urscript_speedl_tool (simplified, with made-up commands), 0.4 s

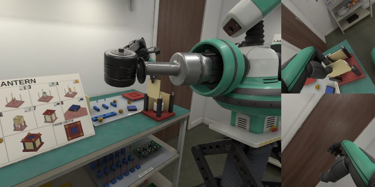R 570 85 1258, -25 77 59, -31 -64 70, 71, tips 15 4 125, 21 90 125, 4 90 125, -12 90 122, -27 91 109. L 78 197 860, 6 100 3, -67 6 -74, 0, tips 15 -43 124, 16 -54 125, 7 -45 63, -11 -43 56, -22 -42 51. Base. Camera 416, 1 30 95, 100 -4 0

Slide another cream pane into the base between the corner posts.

right: speedl(in_tool([0.000, 0.000, 0.000, 0.00, 0.00, 0.00]), a=5)
right: rq_move(65)
right: set_thumb([0.000, 0.000, 0.000])
right: set_index([0.000, 0.000, 0.000])
right: set_middle([0.000, 0.000, 0.000])
right: set_ring([0.000, 0.000, 0.000])
right: set_little([0.000, 0.000, 0.000])
left: speedl(in_tool([0.000, 0.004, 0.040, 0.00, 0.00, 0.00]), a=5)
left: rq_move(255)
left: set_thumb([0.000, 0.000, 0.000])
left: set_index([0.000, 0.000, 0.000])
left: set_middle([0.000, 0.000, 0.000])
left: set_ring([0.000, 0.000, 0.000])
left: set_little([0.000, 0.000, 0.000])
set_base([0.000, 0.000, 0.000])
